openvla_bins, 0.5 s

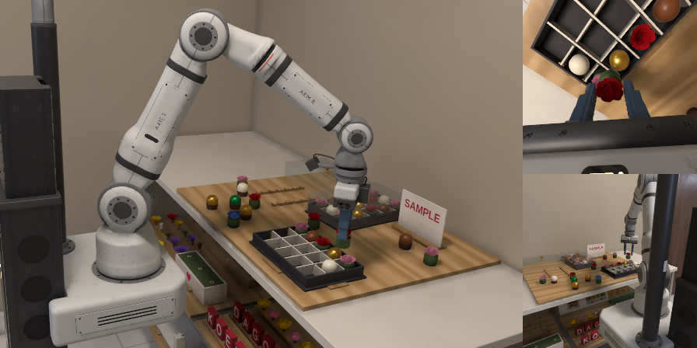R 186 127 1294, -5 95 32, 30 -29 91, 36. Base. Camera 1404, 6 -95 -31

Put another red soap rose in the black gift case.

88 144 134 128 128 128 72 128 128 128
